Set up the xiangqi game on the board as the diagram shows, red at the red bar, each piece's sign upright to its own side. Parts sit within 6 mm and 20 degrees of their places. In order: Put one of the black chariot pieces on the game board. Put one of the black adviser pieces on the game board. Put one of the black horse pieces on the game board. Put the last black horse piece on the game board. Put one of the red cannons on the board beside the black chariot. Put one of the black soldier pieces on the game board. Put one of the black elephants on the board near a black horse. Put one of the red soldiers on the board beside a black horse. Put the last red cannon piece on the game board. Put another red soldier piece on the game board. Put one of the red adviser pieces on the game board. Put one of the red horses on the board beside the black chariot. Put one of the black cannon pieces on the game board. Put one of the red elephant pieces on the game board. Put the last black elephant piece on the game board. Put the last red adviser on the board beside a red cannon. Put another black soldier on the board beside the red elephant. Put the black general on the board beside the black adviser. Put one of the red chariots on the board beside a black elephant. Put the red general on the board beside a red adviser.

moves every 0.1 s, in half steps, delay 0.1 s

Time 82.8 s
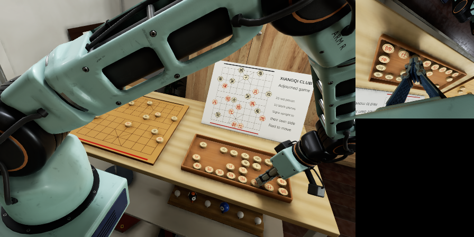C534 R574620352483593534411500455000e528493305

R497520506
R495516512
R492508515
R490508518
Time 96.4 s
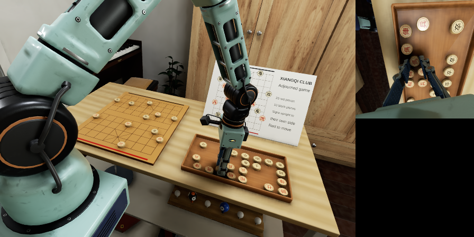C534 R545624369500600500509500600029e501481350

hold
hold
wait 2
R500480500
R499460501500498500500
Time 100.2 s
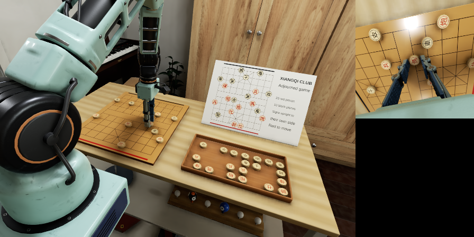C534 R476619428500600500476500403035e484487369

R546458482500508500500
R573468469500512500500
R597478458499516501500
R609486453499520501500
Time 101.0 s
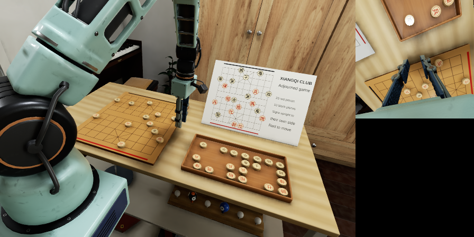C534 R513609413500600500455500411035e497479351

R613500451499520499500
R615500450500520500500
R615502450500522500500
R615502453500522497500
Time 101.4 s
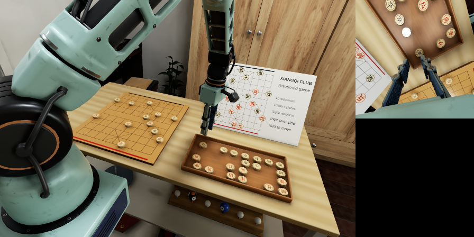C534 R538609402499600500441500419035e507482343

R612502453500520497500
R611504451500520500500
R615508450500520500500
R613512451500520497500
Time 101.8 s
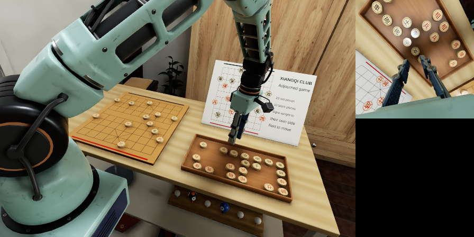C534 R563610392499600500429499429035e516488337

R611514451500520497500
R596520459500518500500
R578526467501514499500
R553532477500510497500
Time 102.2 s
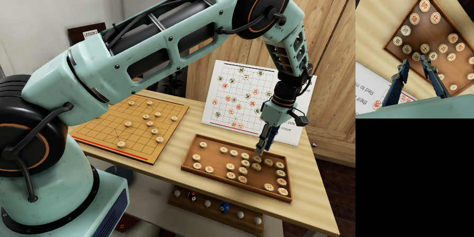C534 R586613382499600500420499440035e526500334

R528532487500508497500
R511520497
hold
hold
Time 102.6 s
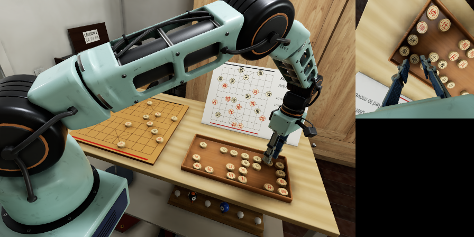C534 R592619379500600500417500444035e529508333

hold
hold
hold
R500506500
R499514501
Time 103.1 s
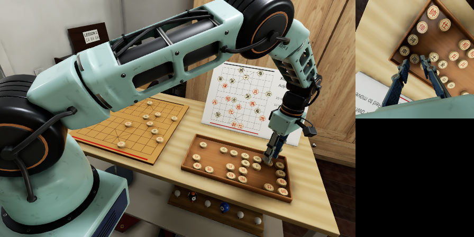C534 R592619380500600500417500444035e529508334

R499522501
R500526500500500500465
R500518500
R500508500
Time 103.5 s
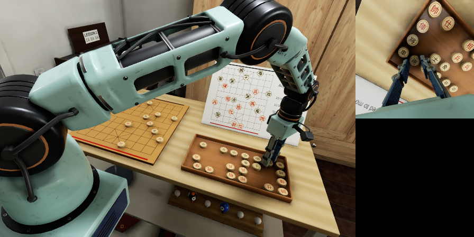C534 R592623380500600500417500444030e530510334

hold
hold
hold
hold
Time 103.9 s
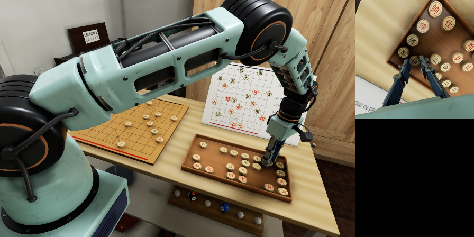C534 R592624380500600500417500444028e530511334

R500482500
R496462502
R476452506
R450458511
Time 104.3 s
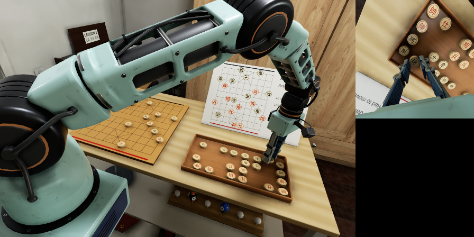C534 R591618380501600501417501444028e529508334

R422468518
R398478521
R385486523e456438504
R380490526500498503500e455444508
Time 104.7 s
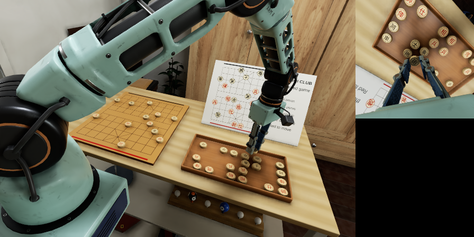C534 R572612384501600501417501444028e521493334

R384494525e454452515
R380494526e451456518
R382494523
R378496525
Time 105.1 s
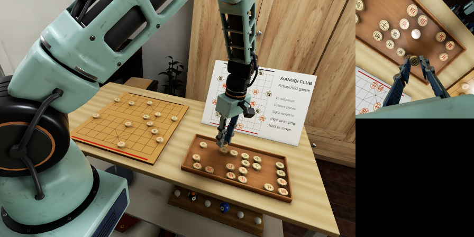C534 R545611389501600501418501443028e510481337

R382498526499498501500
R380498526
R381498525
R381500525
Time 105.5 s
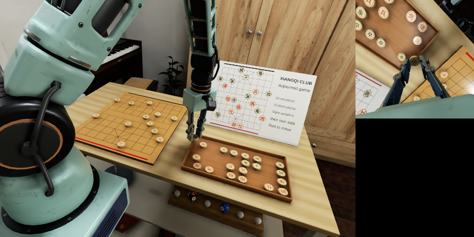C534 R519610395501600500418501442028e498474342

R381500525
R381500525
R382500526499498501500
R380502526
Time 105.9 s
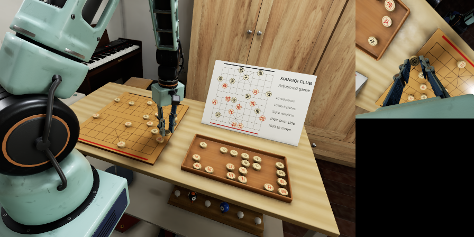C534 R492610400501600500418501442028e485470348

R381502525
R380502526
R380504526501498501500
R381506525
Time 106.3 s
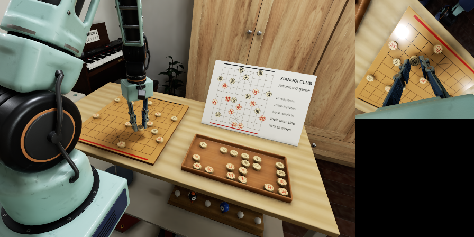C534 R469611405501600500419500442028e472469355

R380506526
R384506525
R381510525
R384514525
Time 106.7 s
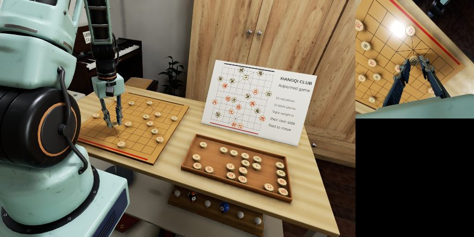C534 R440612411500600500419500441028e458471361

R398518521
R419522516501498501500
R444528512
R468532509
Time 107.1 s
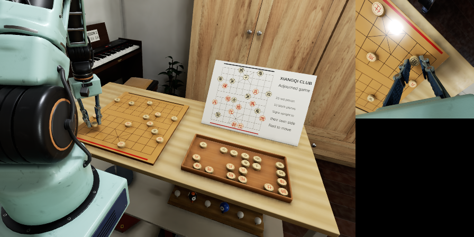C534 R419617415500600500420500441028e445477367

R486530504
R496522502500500500510
R500510500500500500507
R501504499
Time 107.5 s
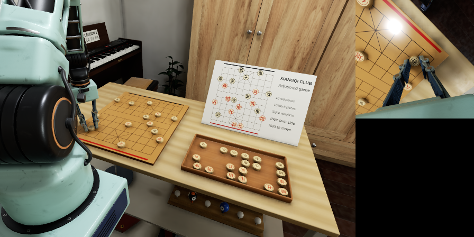C534 R416622415500600500420500441032e441481371

hold
hold
hold
R500478500
R504458498
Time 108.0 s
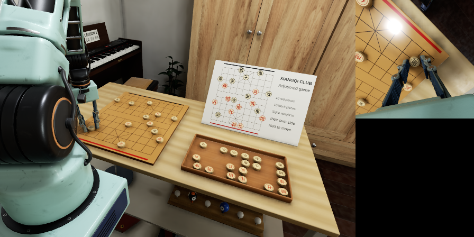C534 R416623415500600500420500441036e442481371

R525452490500502500500
R549458482500504500500
R578468470500506500500
R600478461500506500500
